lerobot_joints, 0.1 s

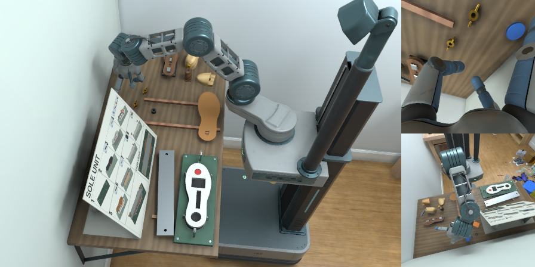R joints 29 -35 34 83 39 57 -5, 643 -176 90, 1 -34 -94, 92 -37 15, 25, tips 0 -22 158, 124 0 138, 0 22 158, -124 0 138. Torso joints 572. Base. Camera 364 986 1357, -1 -58 -81, -100 -7 7
{"j1.pos": 29.4, "j2.pos": -34.8, "j3.pos": 34.5, "j4.pos": 83.3, "j5.pos": 39.1, "j6.pos": 57.3, "j7.pos": -5.1, "grip.pos": 16, "thumb_x.pos": 0.0, "thumb_y.pos": -22.3, "thumb_z.pos": 157.8, "index_x.pos": 123.8, "index_y.pos": 0.0, "index_z.pos": 138.3, "middle_x.pos": 0.0, "middle_y.pos": 22.2, "middle_z.pos": 157.7, "ring_x.pos": -124.0, "ring_y.pos": 0.0, "ring_z.pos": 137.9, "t1.pos": 572.3, "forward.pos": 0.0, "left.pos": 0.0, "turn_left.pos": 0.0}

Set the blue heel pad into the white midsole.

{"j1.pos": 29.4, "j2.pos": -34.9, "j3.pos": 34.9, "j4.pos": 83.5, "j5.pos": 38.5, "j6.pos": 56.5, "j7.pos": -4.4, "grip.pos": 16, "thumb_x.pos": 0.0, "thumb_y.pos": -23.0, "thumb_z.pos": 157.8, "index_x.pos": 123.4, "index_y.pos": 0.0, "index_z.pos": 137.9, "middle_x.pos": 0.0, "middle_y.pos": 22.2, "middle_z.pos": 157.7, "ring_x.pos": -123.1, "ring_y.pos": 0.0, "ring_z.pos": 138.5, "t1.pos": 572.3, "forward.pos": 0.0, "left.pos": 0.0, "turn_left.pos": 0.0}
